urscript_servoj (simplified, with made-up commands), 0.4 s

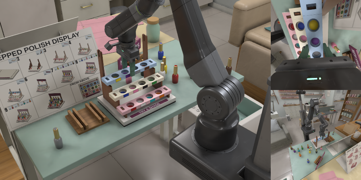R joints -7 37 91 0 52 104, 536 -7 153, 0 0 -100, 99 -12 0, 48. Torso joints 539. Base. Camera -408 765 921, 62 -53 -58, -67 -74 -3
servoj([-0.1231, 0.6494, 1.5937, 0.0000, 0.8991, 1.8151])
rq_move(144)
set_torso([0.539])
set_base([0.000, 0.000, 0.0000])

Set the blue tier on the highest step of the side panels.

servoj([-0.1233, 0.6551, 1.5950, -0.0007, 0.8920, 1.8162])
rq_move(165)
